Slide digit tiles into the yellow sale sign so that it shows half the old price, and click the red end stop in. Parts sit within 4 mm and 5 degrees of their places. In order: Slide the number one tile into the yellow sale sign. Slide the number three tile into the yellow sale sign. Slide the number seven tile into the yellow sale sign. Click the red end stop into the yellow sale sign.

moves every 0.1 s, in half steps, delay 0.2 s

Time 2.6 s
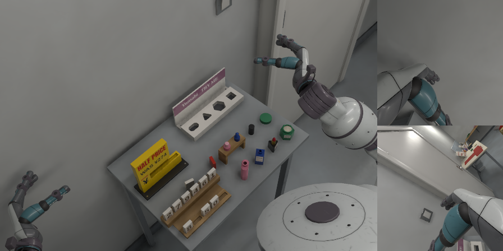C553 R545733494421505561561514578119t521486652i530630654m506630655e650808426 L375744387547501588586477455119t521513652i530370654m506370654e432834297

hold
R497504497501498498500t500503501i500497501m500496500
R494510493501494496500t500507501i500493501m500493500
R488518487502488494500t500510501i500490501m500490500
R483528478502482490500t500511500i500490500m500490500e535498471
R477538472502476488500t500510500i500491500m500489500e544496464
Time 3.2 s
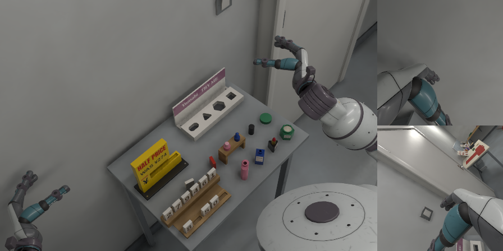C553 R543735492419507558558512581108t522494653i530622655m506623654e652808424 L374744387547501588586477455119t521513652i530370654m506370654e432834297

R472542468503472486500t500510500i500490500m500489500e549494461
R470548467504470484500t500510500i500490500m500489500e548492465
R470546467504470484500t500511500i500490500m500489500e548486469
R470548467504470484500t500511500i500490500m500489500e547480473
R468546466504470484500t500511500i500489500m500489500e545472477
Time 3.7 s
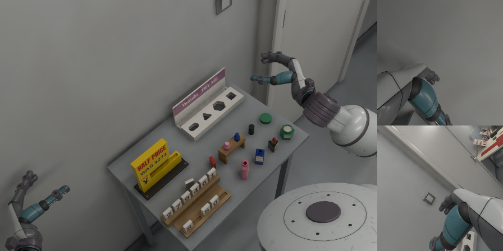C553 R535747483409516537538503592075t522510653i530606655m506606654e664806415 L375744387547501588586477455119t521513652i530370654m506370654e433834297

R467548468504470484500t500510500i500489500m500490500
R467548468504470484500t500509500i500489500m500490500
R467548468502470484500t500509500i500489500m500489500
R467546468502470484500t500509500i500494500m500489500
R467546468504470484500t500509500i500494500m500495500e532438510
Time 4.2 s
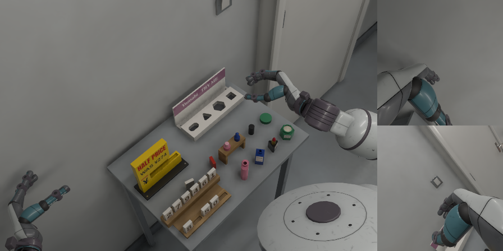C553 R527760473405529513513496599043t521525653i530588655m506588655e673798412 L375744387547501588586477455119t521513652i530370654m506370654e433833297

R467548468504468484500t500503500i500496500m500497500
R468548466504468484500t500504500
R465546467504470484500t500502499i500497499m500498499
R465546467502470484500t500506498i500495498m500497499
R465546467502470484500t499500500i500499500m499500500
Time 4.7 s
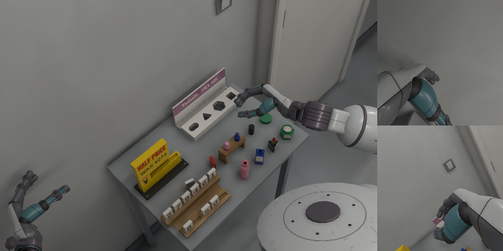C553 R518773463410542489485493599027t522534653i530581655m506582654e679783416 L375744387547501588586478455119t521513652i530370654m506370654e433833297

R467546468504470484500t500502500i500499500m500499500
R467548468504470484500t501505500i500497500m500499500
R465548467504470484500t500499500i500502500m500501500
R464548467504470484500
R464546467502470484500
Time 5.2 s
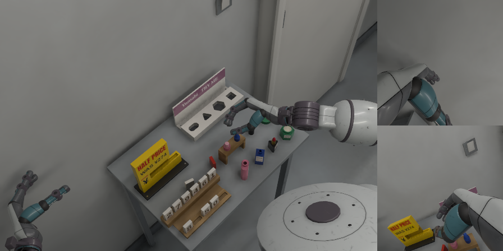C553 R509786454422554468458494591020t522538652i530578654m506580654e675774425 L375744387547501588586478455119t521513652i530370654m506370654e433833297

R464546467503470482500
R465544467504472484500
R468540471503476486500
R475532477502480488500
R481522484503486493500
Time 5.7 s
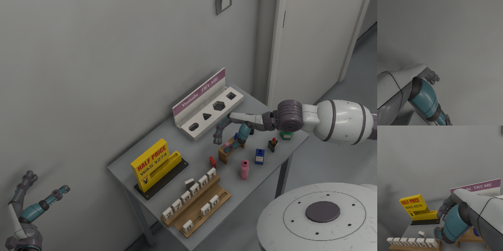C553 R501798444440565452437498577027t521534653i530581654m505582654e663783432 L375744387547501588586477455119t521513652i530370654m506370654e433833297

R489512489501492496500
hold
hold
hold
hold
hold
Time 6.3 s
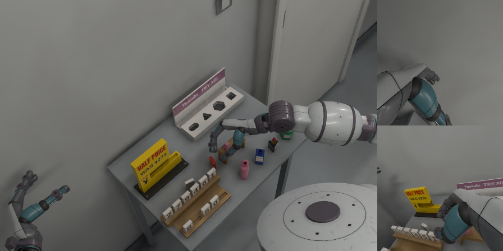C553 R499801442446567449431500573027t521534653i530581654m505582654e659786434 L375744387547501588586478455119t521513652i530370654m506370654e433833297

hold
R501516496
R499532491500498500500
R494550483
R485558477
R480556475
R475546475
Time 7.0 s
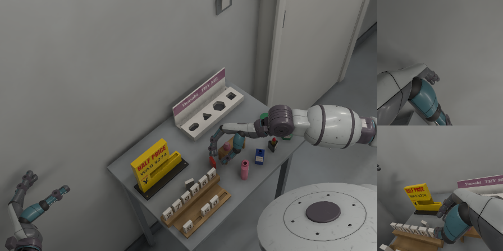C553 R498809439447567449431500572027t521534653i530581654m505582654e658790432 L375744387547501588586478455119t521513652i530370654m506370654e433833297

R478536479e482528495
R482530480e484522498
R489516489
hold
hold
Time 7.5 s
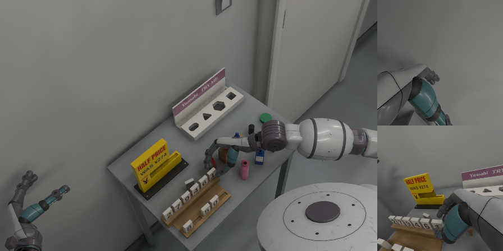C553 R492819434447567449431500572027t521534653i530581654m505582654e654798430 L375744387547501588586477455119t521513652i530370654m506370654e432834297

hold
Rt500501500i500499500m500499500
Rt500504500i500496500m500496500
hold
Ri500496500m500496500
Rt500503500i500496500m500496500
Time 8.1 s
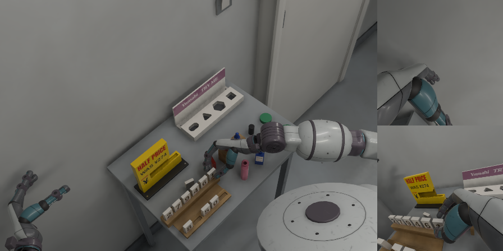C553 R492819433447567449431500572021t521537653i530578654m506578654e654798430 L375744387547501588586478455119t521513652i530370654m506370654e432833297

Ri500496500m500496500
Rt500503500i500496500m500496500
Rt500503500i500496500m500496500
Ri500495500m500495500
Rt500503500i500495500m500495500
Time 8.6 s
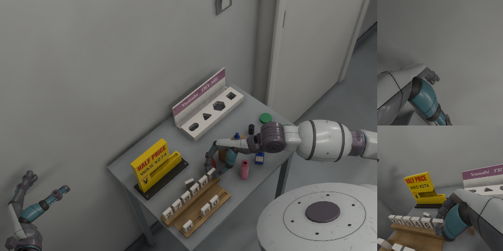C553 R492819433447567449431500572011t521541653i530573655m506573654e654798430 L375744387547501588586478455119t521513652i530370654m506370654e432833297

Rt500504499i500497499m500499499
Rt502516495i500491496m501496497
Rt503527490i500485493m501492496
Rt503530488i499482492m501491495
R500498500i499482492m500490495
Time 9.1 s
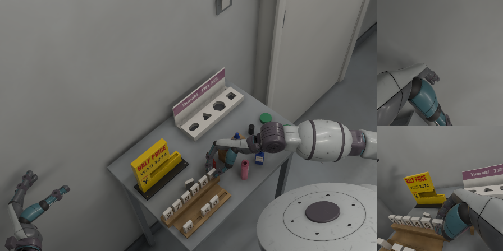C553 R492819433447567449431500572007t522543652i530570654m506571654e654798430 L375744387547501588586478455119t521513652i530370654m506370654e432833297

R500486500
R500470500t504528489
R492446505m501490496
R479436515
R450454534
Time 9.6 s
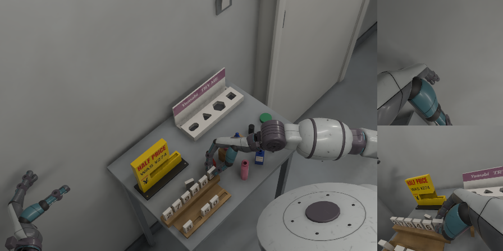C553 R492813434447567449431500572006t521544652i530569654m505571654e653796432 L375744387547501588586478455119t521513652i530370654m506370654e432833297

R425484550500502500500
R409502559502502501500
R407504563e402528526
R413504558502502501500e408520522
R424504552501504503500e418516518
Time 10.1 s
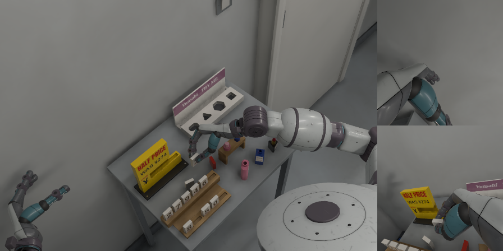C553 R473808446446567449431500572006t522544652i530569654m506571654e631802439 L374744387547501588586477455119t521513652i530370654m506370654e432833297

R442506540e438512510
R461504528
R482500514
R494502504502502501500
hold
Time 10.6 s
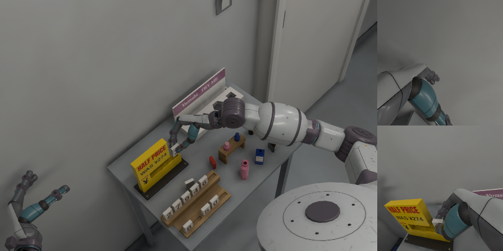C553 R459809455445567450432499573006t522544652i530569654m506571654e617805442 L374744387547501588586477455119t521513652i530370654m506370654e433833297

hold
hold
hold
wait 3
R497506497499500497500
R493512495
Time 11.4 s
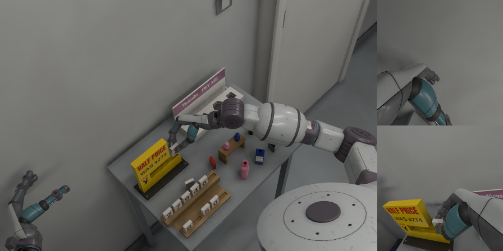C553 R459809456445567451432498574006t522544652i530569654m506571654e617805442 L375744387547501588586478455119t521513652i530370654m506370654e433833297

R490514492499500497500
R491514495498500495500
R495512496
R498508499
R499508502
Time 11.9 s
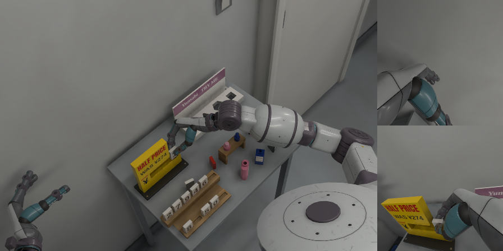C553 R457812454447568450432502573006t522544652i530569654m506571654e614806442 L375744387547501588586478455119t521513652i530370654m506370654e433833297

R499506502
R500508500
R500508500
hold
hold
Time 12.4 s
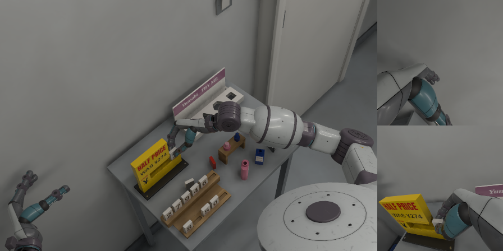C553 R457814454447568450432502574006t522544652i530569654m506571654e614807442 L375744387547501588586478455119t521513652i530370654m506370654e433833297

hold
Rt502515496i499491497m500495498
Rt500501500i500499500m500499500
Rt500499500i500501500m500501500
hold
Rt500500499i500501499m500501499
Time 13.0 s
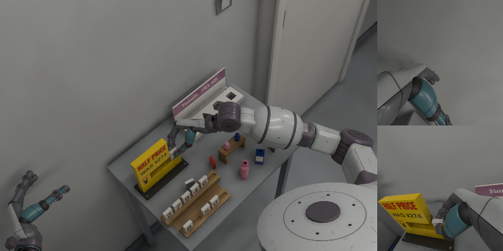C553 R457814454447568450432502574008t521542653i530570654m506571655e614807442 L375744387547501588586478455119t521513652i530370654m506370654e433833297

Ri500501500m500501500
Rt500496500i500505500m500506500
Rt500491500i500511500m500510500
hold
Rt500497500
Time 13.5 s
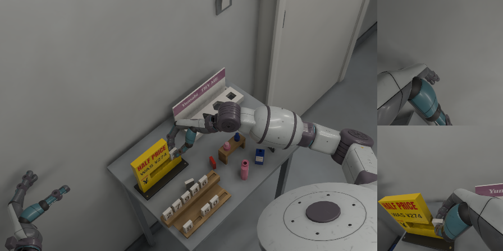C553 R457814454447568450432502574020t521537653i530576654m506578654e614807442 L375744387547501588586478455119t521513652i530370654m506370654e433833297

Ri500501501
Rt500501501
hold
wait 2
R507494505
R514486514
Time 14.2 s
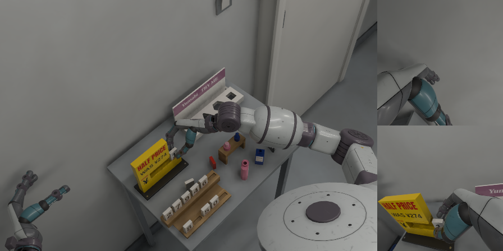C553 R457814454447568450432502574028t521534653i530582655m506582654e614807442 L375744387547501588586478455119t521513652i530370654m506370654e433833297

R527476525
R533470530500498500500
R531474520504490501500
R521484508506484500500
R511496498504484500500
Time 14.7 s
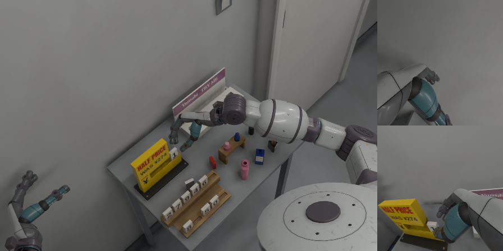C553 R464808459448568449430500572028t521534653i530582655m506582654e619802443 L375744387547501588586478455119t521513652i530370654m506370654e433833297

R504498495503488499500
hold
R500500500
hold
hold
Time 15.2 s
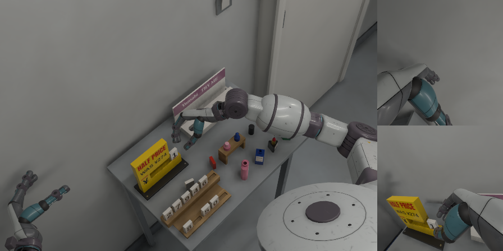C553 R465808459453570447424499565028t521534653i530582655m506582654e619801444 L375744387547501588586478455119t521513652i530370654m506370654e433833297

Ri499501500
Rt500495501i499508502m500496498
Rt500481502i497523503m501481483
Rt500466501i494535500m502475463
Rt500462498i493533497m502478452
Rt501473497i495524495m502492461
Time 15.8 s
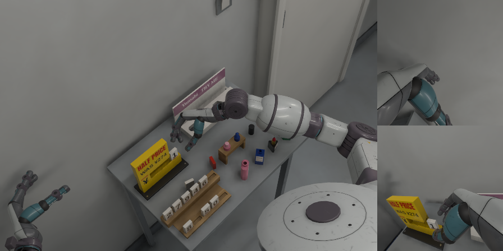C553 R465808459453570447424499566048t521515656i527605658m507563634e619801444 L375744387547501588586478455119t521513652i530370654m506370654e433833297

Rt501485497m501498479
Rt500494498m500500491
Rm500500496
hold
Rt500499500
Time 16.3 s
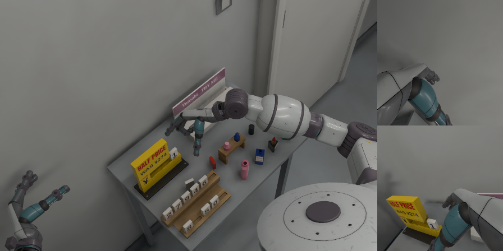C553 R465808459453570447424499566084t521487652i522629653m508554594e619801444 L375744387547501588586478455119t521513652i530370654m506370654e433833297

hold
hold
R501496496502496501500t500507502i499491502
R505494491504488500500t500511502i500488502
R512490485507480498500t500511501i500487501
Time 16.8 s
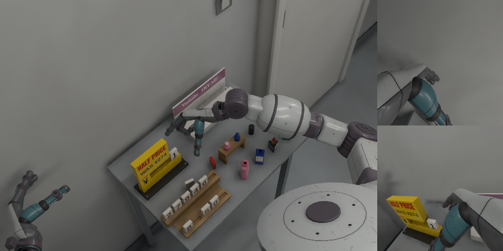C553 R465808459453570446424498565083t521487652i522627653m508554593e619801444 L375744387547501588586478455119t521513652i530370654m506370654e433833297

R517486483509474499500t500509500i500489500
R521484478511468500500t500509499i500490500
R522482476511466500500t500510500i500490500
R522480476513464499500t500510500i500489500e493480512
R521480474513464499500t500510500i500489500e490480513
